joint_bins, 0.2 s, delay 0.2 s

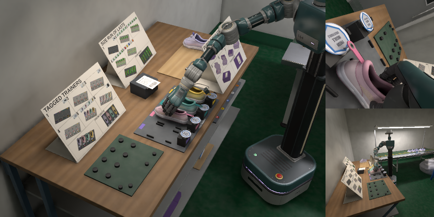R joints 69 21 -85 42 55 -33 -4, 785 -171 890, 24 -34 -91, 84 54 2, 33, tips 15 23 124, 21 70 125, 4 71 126, -12 71 121, -27 68 109. Torso joints 782. Base. Camera 1586 1009 2115, -41 -64 -65, -85 53 0

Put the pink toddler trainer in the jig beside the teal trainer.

128 128 128 128 128 128 128 48 128 128 128 128 128 128 128 128 128 128 128 128 128 128 128 128 128 128 128
